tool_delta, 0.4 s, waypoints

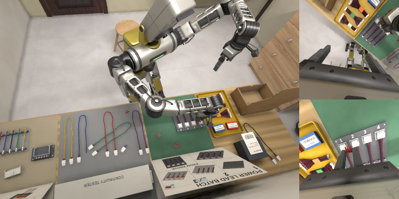R 363 851 337, 0 100 0, -100 0 -10, 21. L 435 610 554, 0 100 0, -79 0 -61, 110. Base. Camera 914, 7 88 47, 100 -8 0

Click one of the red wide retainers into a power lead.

R472484526500500487479 L500500499 B500500500
